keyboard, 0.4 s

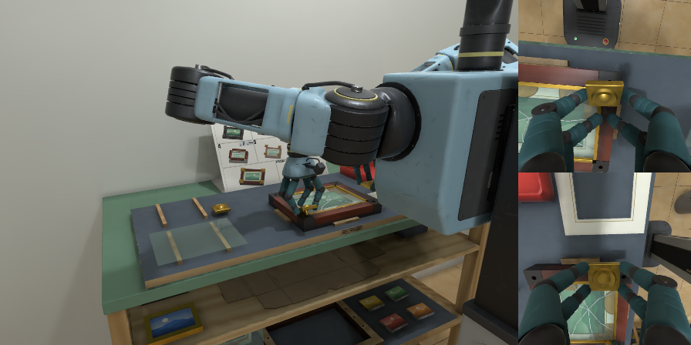R 315 324 888, 0 100 0, 41 0 -91, 38, tips 18 -28 130, 19 27 130, -19 27 131, -19 -28 130. L 102 348 788, 4 100 -8, -88 0 -48, 39, tips 18 27 130, 19 -28 131, -19 -10 127, -19 11 127. Base. Camera 416, -1 31 95, 100 2 0

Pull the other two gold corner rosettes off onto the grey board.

R> x15 L> a7 r27 s4 q4 j2 x15
